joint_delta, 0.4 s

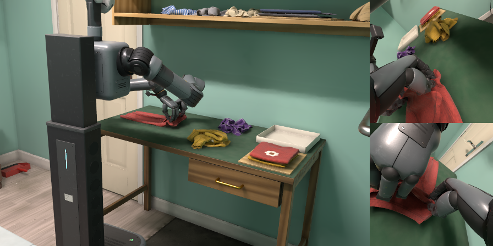R joints 36 43 -35 86 80 -67 -48, 604 -173 50, 1 0 -100, 26 97 0, 0, tips 16 44 120, 25 59 124, 6 60 124, -13 54 121. L joints 44 13 -56 89 57 -64 -23, 488 -158 49, 1 0 -100, -3 100 0, 0, tips 16 -44 121, 24 -57 125, 6 -57 124, -13 -51 121. Torso joints 679. Base. Camera -1280 -1093 637, 86 41 -29, 44 -90 3

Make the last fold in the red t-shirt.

R529493497529488480556501t503520490i499484494m500492497r500500500 L500545533565525456509500t504478489i499517493m500508496r500500500 B500500500
